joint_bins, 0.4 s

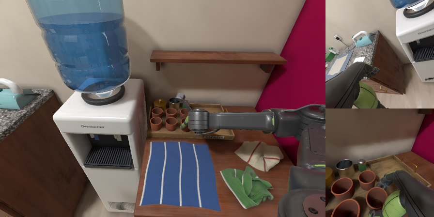R joints 67 71 -85 119 -152 83 -36, 496 -383 69, 51 12 -85, 24 -97 0, 51, tips 15 12 124, 24 79 125, 6 77 125, -10 43 56, -22 42 51. L joints 64 62 -31 125 69 -103 47, 427 283 255, 0 0 -100, -100 0 0, 96, tips 15 12 123, 21 -106 124, 4 -106 125, -13 -107 122, -28 -104 102. Torso joints 373. Base. Head -28 38. Camera 98 -41 555, 69 -37 -62, -47 -88 0

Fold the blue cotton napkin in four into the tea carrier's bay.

128 128 128 128 128 128 128 163 128 126 128 128 131 128 128 133 128 128 127 134 128 126 133 128 128 128 128 128 128 128 255 128 128 128 128 128 128 128 128 128 128 128 128 128 128 128 128 128 128 128 128 128
